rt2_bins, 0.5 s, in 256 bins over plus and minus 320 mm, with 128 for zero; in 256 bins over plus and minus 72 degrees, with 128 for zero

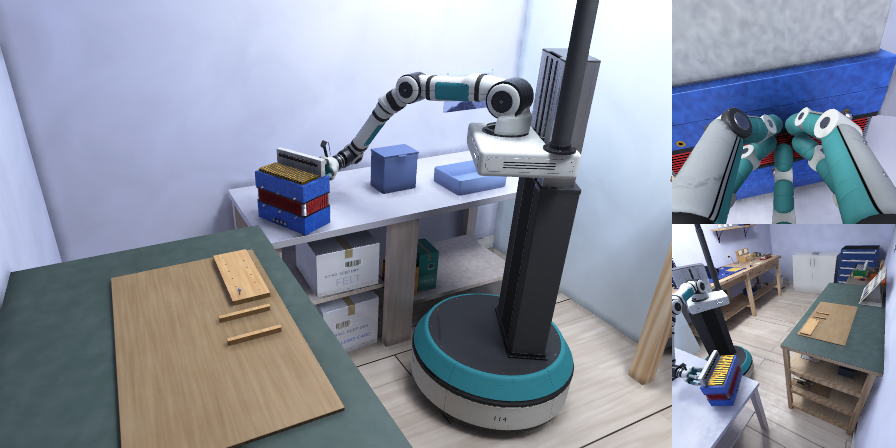R 749 -156 803, 65 74 -18, 27 -44 -86, 16, tips 0 -16 147, 16 -5 147, 9 13 146, -10 13 147, -15 -5 146. Base. Camera 403 1652 1510, 11 -89 -44, -99 -12 -1

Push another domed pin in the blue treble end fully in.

0 128 128 128 128 128 128 227 128 128 128 128 128 128 128 128 128 128 128 128 128 128 128 128 128 128
